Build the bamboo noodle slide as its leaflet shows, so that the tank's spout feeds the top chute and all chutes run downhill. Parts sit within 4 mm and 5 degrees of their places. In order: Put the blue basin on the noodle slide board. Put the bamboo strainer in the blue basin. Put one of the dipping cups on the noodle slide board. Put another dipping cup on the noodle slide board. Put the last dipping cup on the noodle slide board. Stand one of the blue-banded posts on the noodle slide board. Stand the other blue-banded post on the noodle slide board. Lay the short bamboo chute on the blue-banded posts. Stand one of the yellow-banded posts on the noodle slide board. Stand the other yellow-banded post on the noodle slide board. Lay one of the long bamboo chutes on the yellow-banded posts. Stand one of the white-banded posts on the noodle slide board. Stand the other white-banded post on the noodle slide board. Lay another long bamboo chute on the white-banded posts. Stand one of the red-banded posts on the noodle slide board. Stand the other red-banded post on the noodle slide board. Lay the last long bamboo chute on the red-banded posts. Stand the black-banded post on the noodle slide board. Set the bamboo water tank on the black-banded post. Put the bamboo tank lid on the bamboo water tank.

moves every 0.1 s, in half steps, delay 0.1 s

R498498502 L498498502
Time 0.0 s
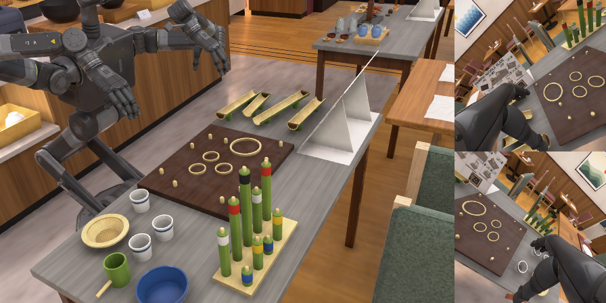C533 R413631515500600500586500449096t515488623i521606624m504606625r487607622l472604602e315579507 L475632587500600500414500550096t515512623i521394624m504394625r487393622l472396602e479627661

B501496505
B503485517
B506470533
B509456547
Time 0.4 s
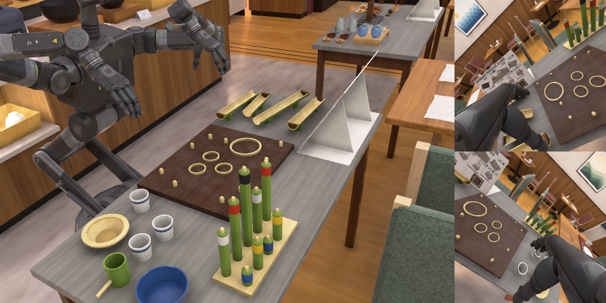C533 R417630513500600499588500453096t515488623i521606624m504606625r487607622l472604602e318579500 L476632588500600500411500546096t515512623i521394624m504394625r487393622l472396602e475627661

B512449555
B513447557
B512451553
B509460544
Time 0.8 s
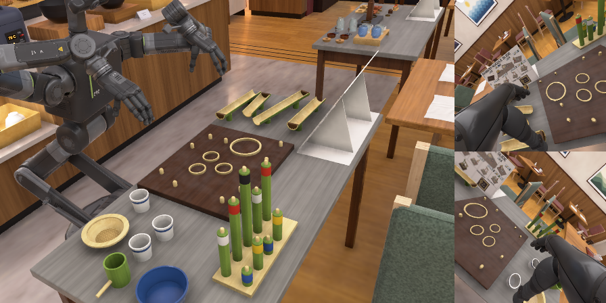C533 R426631502500600501594500466096t515488623i521606624m504606625r487607622l472604602e328579481 L474632584500600501406500534096t515512623i521394624m504394625r487393622l472396602e466627659

B505474529
hold
hold
hold
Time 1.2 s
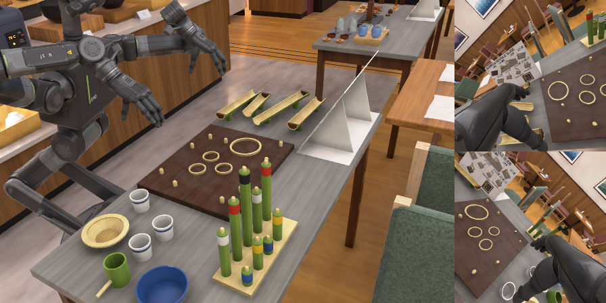C533 R431631499500600500596500473096t515488623i521606624m504606625r487607622l472604602e338578468 L474632585500600500404500527096t515512623i521394624m504394625r487393622l472396602e458627658

hold
hold
hold
hold
